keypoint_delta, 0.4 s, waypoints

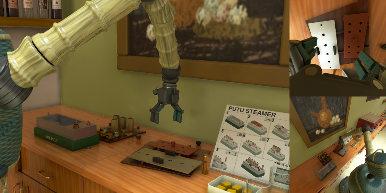R 96 374 1366, -8 99 -7, 84 11 53, 112. Base. Camera 536, 0 19 98, 100 -1 0

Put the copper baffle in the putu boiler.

R501541545522503480481496530 B500500500
